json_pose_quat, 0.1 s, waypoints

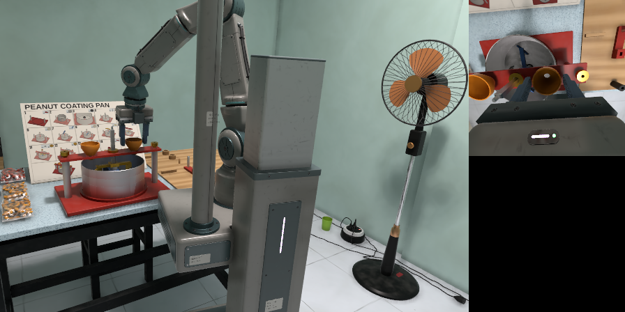R 368 270 183, 13 4 -99, 25 -97 0, 65. Base. Camera -785 361 489, 89 -36 -29, -35 -93 7
{"arm": {"position": [0.368, 0.270, 0.183], "rotation": [0.010, -0.990, -0.126, -0.069], "gripper": 0.065}, "base": [0.000, 0.000, 0.000]}

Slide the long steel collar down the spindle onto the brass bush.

{"arm": {"position": [0.369, 0.267, 0.238], "gripper": 0.062}}
